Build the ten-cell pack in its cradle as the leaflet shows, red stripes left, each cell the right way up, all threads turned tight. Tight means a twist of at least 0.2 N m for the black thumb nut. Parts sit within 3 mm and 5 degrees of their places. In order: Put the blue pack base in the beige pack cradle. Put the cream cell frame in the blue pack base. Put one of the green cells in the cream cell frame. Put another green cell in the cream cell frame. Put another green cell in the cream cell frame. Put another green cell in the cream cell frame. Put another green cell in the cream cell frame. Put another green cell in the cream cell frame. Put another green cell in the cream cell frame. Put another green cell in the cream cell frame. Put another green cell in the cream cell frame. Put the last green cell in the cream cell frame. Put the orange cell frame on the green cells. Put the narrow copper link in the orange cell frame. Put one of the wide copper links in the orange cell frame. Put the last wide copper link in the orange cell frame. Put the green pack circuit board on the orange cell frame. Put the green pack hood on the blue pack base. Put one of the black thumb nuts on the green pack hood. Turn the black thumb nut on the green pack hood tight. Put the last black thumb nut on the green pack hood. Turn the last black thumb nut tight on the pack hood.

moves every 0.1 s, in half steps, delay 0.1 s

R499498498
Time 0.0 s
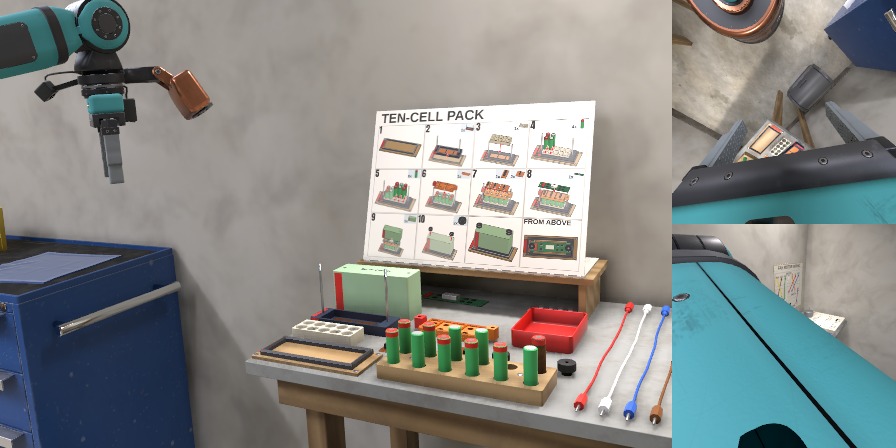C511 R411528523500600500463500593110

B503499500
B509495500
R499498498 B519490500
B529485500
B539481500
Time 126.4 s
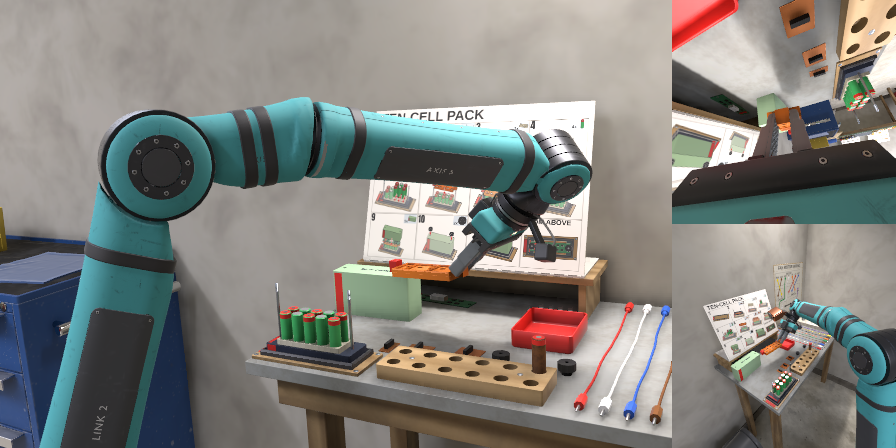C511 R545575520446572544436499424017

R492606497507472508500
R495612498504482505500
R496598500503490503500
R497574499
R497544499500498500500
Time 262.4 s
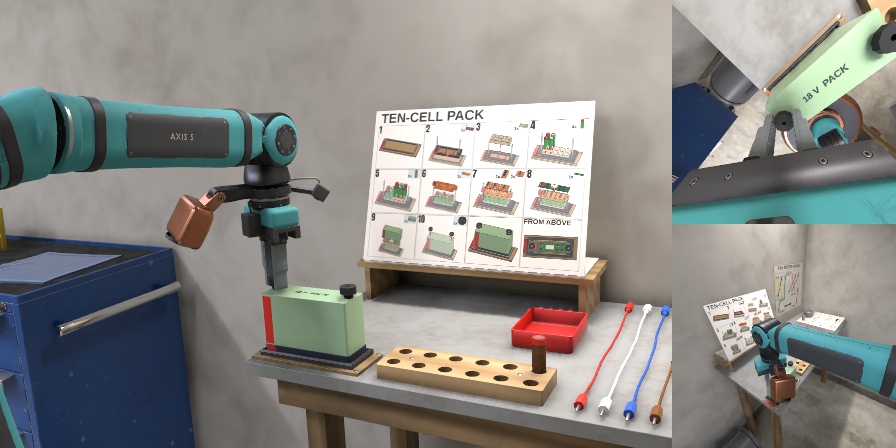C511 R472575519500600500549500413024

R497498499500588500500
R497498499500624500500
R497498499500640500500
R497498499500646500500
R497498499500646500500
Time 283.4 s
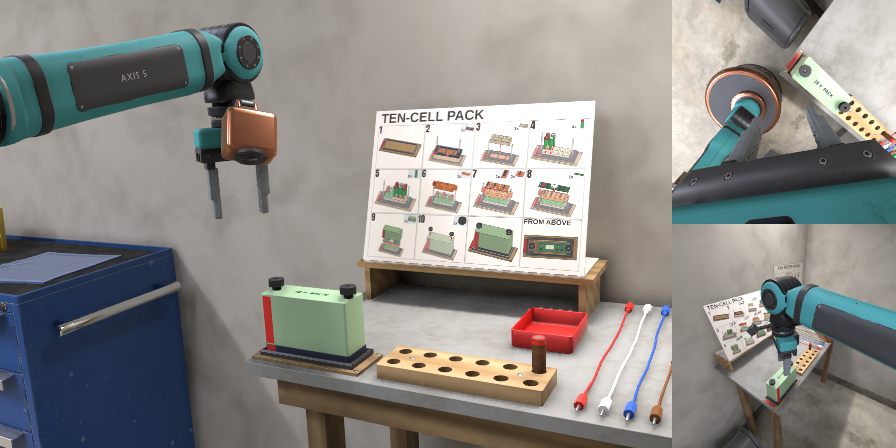C511 R462542505500600500594500535060

R489490487
hold
hold
hold
hold
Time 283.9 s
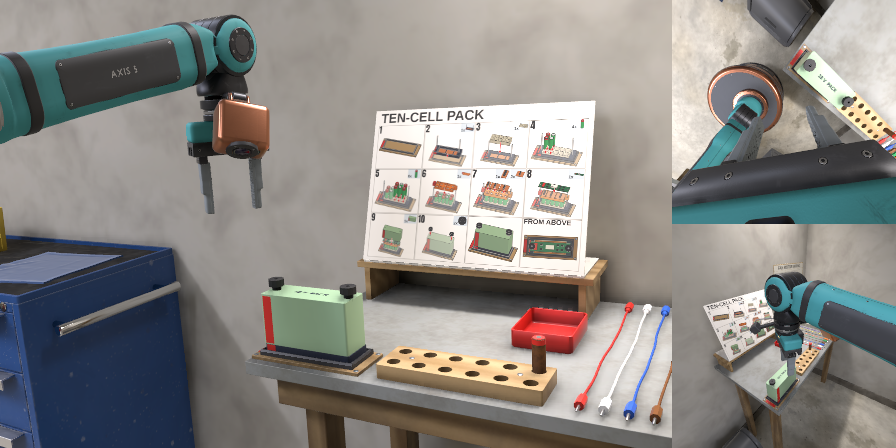C511 R460540503499600500594501535060

hold
hold
hold
hold
hold
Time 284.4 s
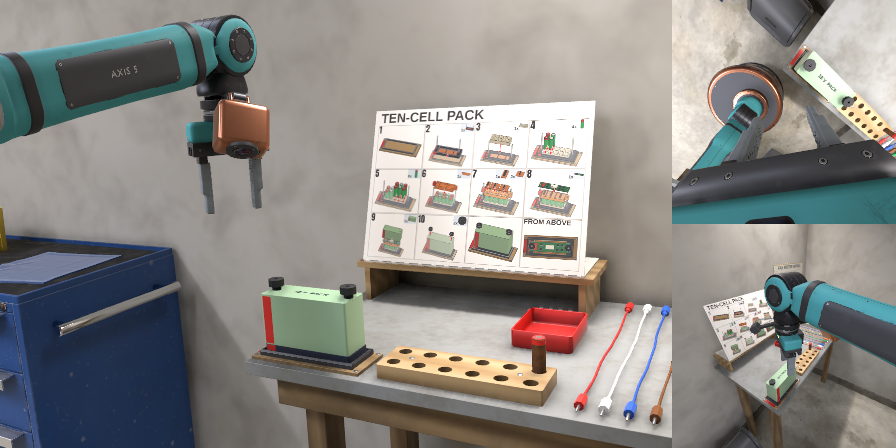C511 R460540503499600500594501535060

done
